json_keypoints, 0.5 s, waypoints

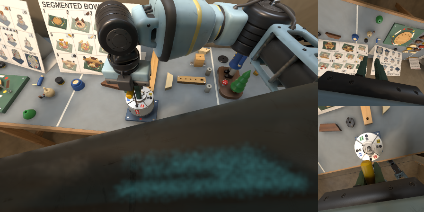R 371 -7 181, 0 0 -100, -35 -94 0, 18. L 467 380 315, 58 -1 -82, 30 94 19, 21. Base. Head -15 60. Camera 108 -17 542, 48 -13 -87, -26 -97 0
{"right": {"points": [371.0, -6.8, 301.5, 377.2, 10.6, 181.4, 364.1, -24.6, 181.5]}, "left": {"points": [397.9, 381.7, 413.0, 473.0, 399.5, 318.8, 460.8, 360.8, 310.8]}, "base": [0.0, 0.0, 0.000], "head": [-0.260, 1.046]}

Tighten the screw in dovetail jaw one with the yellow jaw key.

{"right": {"points": [371.8, -5.6, 302.0, 364.5, 1.8, 182.1, 378.0, -12.9, 182.0]}, "left": {"points": [397.9, 381.9, 413.1, 473.1, 399.7, 319.0, 460.9, 361.0, 311.0]}, "base": [-0.1, 0.0, 0.000]}
